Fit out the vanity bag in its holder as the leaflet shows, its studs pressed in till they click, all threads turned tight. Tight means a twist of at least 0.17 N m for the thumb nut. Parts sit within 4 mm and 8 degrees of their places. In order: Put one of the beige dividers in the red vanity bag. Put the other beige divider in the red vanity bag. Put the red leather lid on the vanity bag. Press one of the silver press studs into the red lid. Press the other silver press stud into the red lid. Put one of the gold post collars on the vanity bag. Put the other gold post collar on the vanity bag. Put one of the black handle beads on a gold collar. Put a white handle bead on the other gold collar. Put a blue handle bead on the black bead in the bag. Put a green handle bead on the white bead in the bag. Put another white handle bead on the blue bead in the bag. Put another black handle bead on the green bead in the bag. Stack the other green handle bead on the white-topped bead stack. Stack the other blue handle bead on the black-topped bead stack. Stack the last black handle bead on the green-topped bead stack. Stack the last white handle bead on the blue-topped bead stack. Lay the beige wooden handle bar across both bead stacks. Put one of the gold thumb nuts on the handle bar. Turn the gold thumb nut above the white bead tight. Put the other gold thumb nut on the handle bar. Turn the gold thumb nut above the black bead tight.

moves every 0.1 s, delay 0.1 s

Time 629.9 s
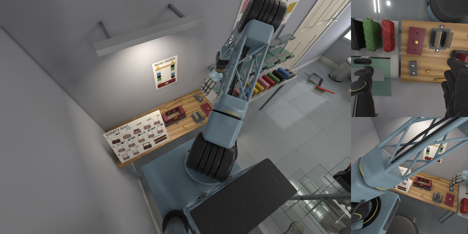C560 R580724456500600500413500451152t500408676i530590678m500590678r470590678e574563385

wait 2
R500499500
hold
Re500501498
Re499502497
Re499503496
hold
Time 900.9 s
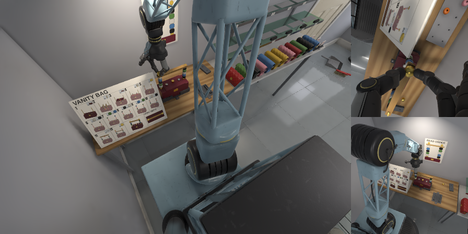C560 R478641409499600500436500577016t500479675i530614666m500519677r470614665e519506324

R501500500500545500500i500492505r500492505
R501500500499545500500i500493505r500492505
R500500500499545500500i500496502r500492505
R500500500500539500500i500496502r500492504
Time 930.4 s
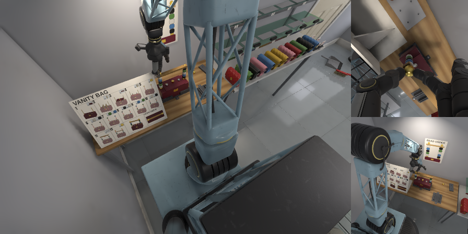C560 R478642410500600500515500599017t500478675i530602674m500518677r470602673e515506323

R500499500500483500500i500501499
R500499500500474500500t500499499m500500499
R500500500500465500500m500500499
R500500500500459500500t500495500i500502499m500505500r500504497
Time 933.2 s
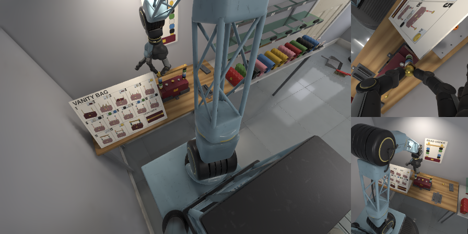C560 R478642409499600500414500551016t500478675i530619662m500518678r470619662e518506324

R501500500500545500500i500492506r500492506
R500500500500545500500i500492505r500492505
R500500500500544500500i500492505r500492505
R500500500500544499500i500492505r500492505
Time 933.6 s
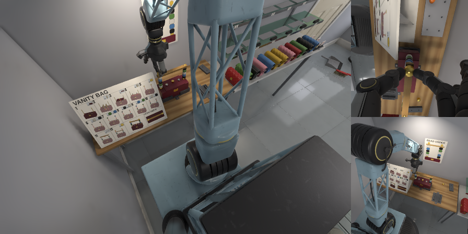C560 R478642409499600500463500593016t500479675i530609669m500518677r470609669e516506323

R500500500500545499500i500492505r500492505
R500500500500534500500i500492504r500492504
R501500500500516501500
hold
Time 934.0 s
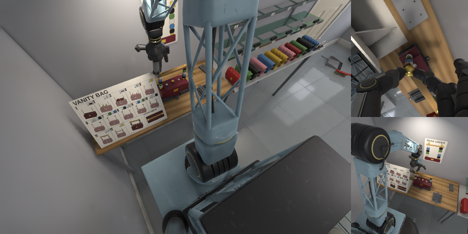C560 R478642409500600500514500599016t500479675i530601674m500518677r470601674e514506323

R500500500i500497501r500496501
Rt500519492i500497501m500471487
R500500500500498499500t500509497i500499500m500486495r500499500
R500499500500495500500t500499500i500502499m500499500r500503499
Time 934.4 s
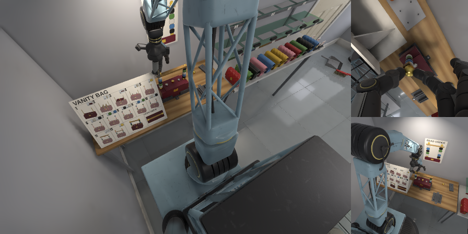C560 R478642409499600500517500599016t500479675i530595676m500518678r470595676e514506322

R500499500499489500500m500501500
R500499500499482500500
R500499500500472500500t500500499m500500499
R500499500500463500500t500499499m500501499
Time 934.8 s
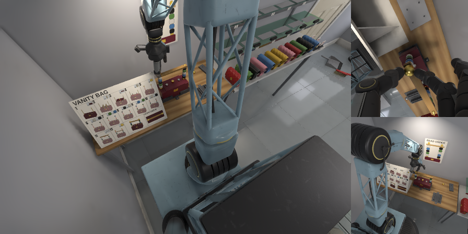C560 R478642409500600500490500599020t500477676i530597675m500520678r470598675e515506323

R500500500500458500500t500495500i500504498m500505500r500503499
R499501500500457500500t500494500i500514492m500507500r500514492
R500500499500456500500t500496500i500517490m500505500r500516490
R500499499500456500500t500498500i500516490m500502500r500516489
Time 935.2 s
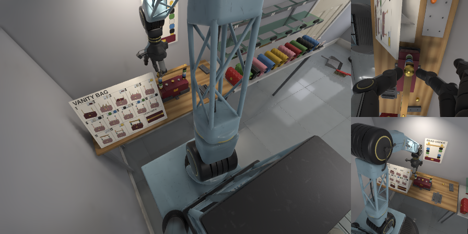C560 R478642409500600500433500575031t500472675i530608669m500526678r470609669e517506324

R500500500500456500500i500513491r500514490e510501503
R500500500500457500500i500511492r500510492
R501500500500457501500r500507494
R500500500500456501500i500504496
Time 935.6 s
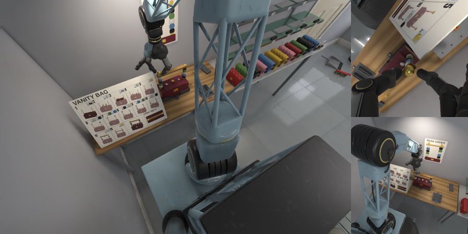C560 R478641409500600500402500520031t500472675i530623659m500526678r470622659e521506325

R500500500500467500500i500502498
R500500500500485500500
hold
hold
